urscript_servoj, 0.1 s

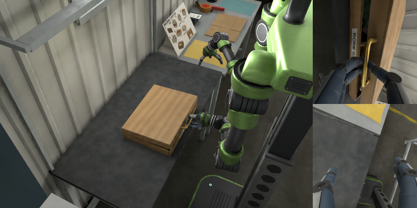R joints 48 8 99 24 -86 106, 415 -575 170, -8 -28 -96, -90 -39 19, 126, tips 0 -75 146, 12 74 146, -12 74 146. L joints -78 -7 79 86 79 109, 364 -76 93, 76 1 -65, 65 0 76, 0, tips 0 8 144, 12 -4 145, -12 -3 145. Torso joints 812. Base. Camera 65 947 1357, 31 -62 -73, -89 -45 0
servoj([0.8369, 0.1382, 1.7197, 0.4207, -1.5062, 1.8424]) # right
rq_move(0) # right
set_thumb([0.000, -0.075, 0.146]) # right
set_index([0.012, 0.074, 0.146]) # right
set_middle([-0.012, 0.074, 0.146]) # right
servoj([-1.3539, -0.1239, 1.3752, 1.5082, 1.3713, 1.8968]) # left
rq_move(255) # left
set_thumb([0.000, 0.008, 0.144]) # left
set_index([0.012, -0.004, 0.145]) # left
set_middle([-0.012, -0.003, 0.145]) # left
set_torso([0.812])
set_base([0.000, 0.000, 0.0000])

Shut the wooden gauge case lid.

servoj([0.8388, 0.1370, 1.7219, 0.4220, -1.5073, 1.8411]) # right
set_index([0.012, 0.074, 0.147]) # right
servoj([-1.3698, -0.1121, 1.3289, 1.5079, 1.3881, 1.9288]) # left
set_thumb([0.000, -0.001, 0.140]) # left
set_index([0.012, 0.003, 0.141]) # left
set_middle([-0.012, 0.004, 0.140]) # left
set_base([0.000, 0.000, -0.0001])
